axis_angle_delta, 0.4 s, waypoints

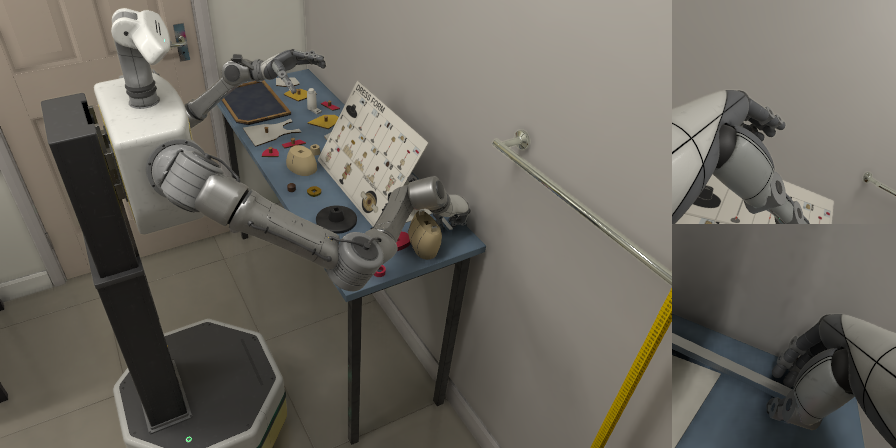R 784 -210 818, 7 24 -97, 100 -8 5, 23, tips 15 30 134, 26 71 136, 7 68 135, -11 44 71. L 531 205 1165, 36 -92 -16, -86 -26 -43, 104, tips 9 10 133, 25 -112 135, 6 -113 135, -11 -113 131. Base. Camera -63 -1262 1916, 32 70 -64, 90 -43 -1

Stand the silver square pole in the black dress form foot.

right position: 0.2 0.0 -0.3; rotation: 0.14 0.91 0.38 1.4; gripper: 0.6; thumb: 0.2 0.9 0.0; index: 0.0 -1.0 0.0; middle: 0.0 -0.9 0.0; ring: 0.0 0.0 0.0
left position: 0.1 0.0 -0.1
base: 0.0 0.0 0.0
